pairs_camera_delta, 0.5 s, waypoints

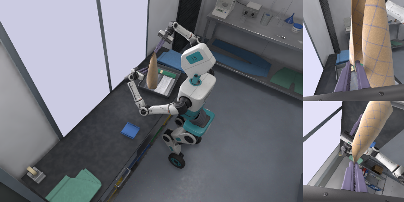R 37 -415 1767, -56 83 5, 83 56 6, 2. L -37 -290 1953, 59 -40 71, 78 51 -36, 15. Base. Camera 1639, 6 -62 -78

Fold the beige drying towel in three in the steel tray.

R: position x=+0 y=+0 z=+0 rotation rx=+0.0 ry=+0.0 rz=+0.0 grip=-1 | L: position x=+5 y=+3 z=-2 rotation rx=+0.0 ry=+0.0 rz=+0.1 grip=-8
